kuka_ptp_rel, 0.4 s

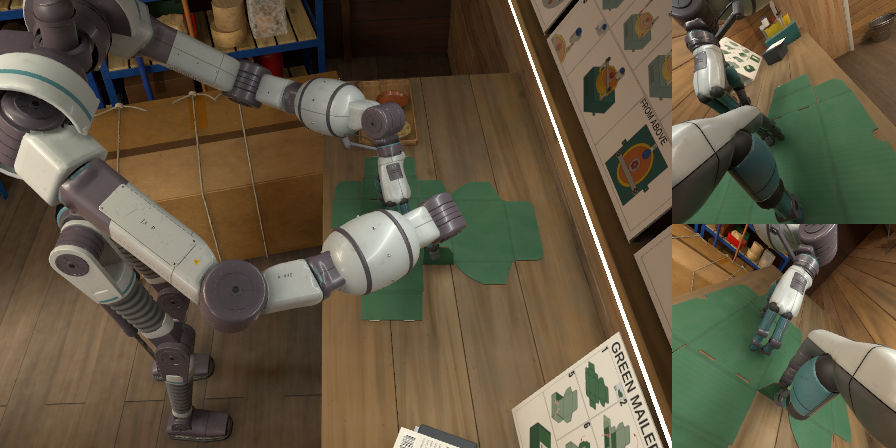R joints 66 32 -62 70 91 -64 -65, 778 -121 60, 12 0 -99, 5 100 0, 0, tips 22 42 152, 26 59 153, 9 56 78. L joints 47 24 -43 86 63 -69 -38, 686 17 20, 1 -1 -100, -30 95 -1, 109, tips 18 7 153, 30 -121 155, 5 -122 153. Torso joints 559. Base. Camera 615 -1180 1278, -4 68 -73, 100 0 -5

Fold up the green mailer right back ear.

R: PTP_REL {A1 0.01, A2 -0.53, A3 0.06, A4 -1.35, A5 0.36, A6 -0.18, A7 -0.87}
L: PTP_REL {A1 0.24, A2 -0.43, A3 -0.12, A4 -1.06, A5 0.12, A6 0.05, A7 -0.43}
L: GRIP(92.5)
L: SET_thumb({thumb_x -0.1, thumb_y -5.3, thumb_z 1.2})
L: SET_index({index_x -0.1, index_y 3.6, index_z 0.7})
L: SET_middle({middle_x 0.2, middle_y 1.3, middle_z -0.1})
SET_base({forward -93.6, left 35.7, turn_left -3.16})
